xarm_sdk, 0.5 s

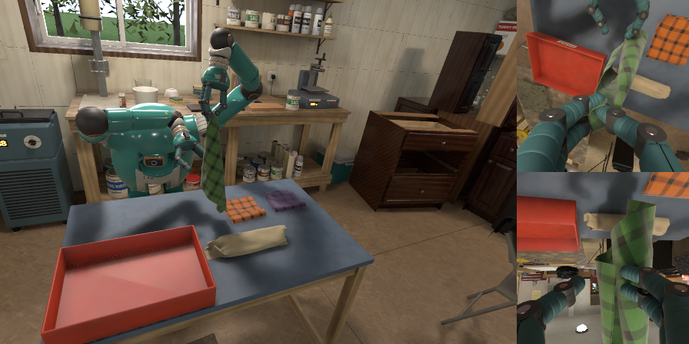R 469 98 215, 87 17 -46, -19 98 -1, 39, tips 0 -29 146, 12 28 147, -12 27 147. L 524 136 417, 33 -19 -92, -18 95 -26, 0, tips 0 0 145, 12 -6 148, -12 -4 147. Base. Camera 1376 -113 689, -79 40 -46, 40 91 11
right.set_servo_cartesian([469.2, 97.7, 214.6, -179.3, 62.4, -168.2])
right.set_gripper_position(265)
right.move_thumb(0.0, -28.8, 145.9)
right.move_index(11.5, 27.8, 146.7)
right.move_middle(-11.5, 27.5, 146.6)
left.set_servo_cartesian([524.1, 135.6, 417.4, -164.3, 16.3, -164.8])
left.set_gripper_position(0)
left.move_thumb(0.0, 0.4, 144.7)
left.move_index(11.5, -6.0, 148.3)
left.move_middle(-11.5, -4.4, 146.9)
base.move(0.0, 0.0, 0.0)

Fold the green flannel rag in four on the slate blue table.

right.set_servo_cartesian([486.3, 110.5, 210.4, -179.4, 62.5, -168.5])
right.set_gripper_position(267)
right.move_thumb(0.0, -28.9, 145.9)
right.move_index(11.5, 27.9, 146.7)
right.move_middle(-11.5, 27.0, 146.6)
left.set_servo_cartesian([524.0, 135.5, 418.0, -164.2, 16.4, -164.7])
left.move_thumb(0.0, -21.5, 131.2)
left.move_index(11.5, 15.6, 136.8)
left.move_middle(-11.5, 13.0, 137.3)
base.move(0.1, 0.0, 0.0)
